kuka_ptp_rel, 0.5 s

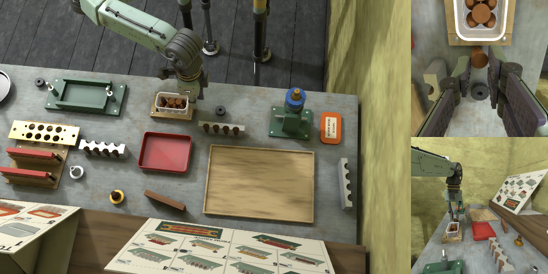R joints 60 103 -73 124 110 -96 -26, 598 31 69, 0 0 -100, -100 -6 0, 19. Torso joints 534. Camera 1135 264 1130, -37 -15 -92, -21 97 -8

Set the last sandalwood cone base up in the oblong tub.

PTP_REL {A1 -0.40, A2 1.81, A3 3.83, A4 -2.47, A5 3.41, A6 -2.84, A7 -0.47}
GRIP(16.9)
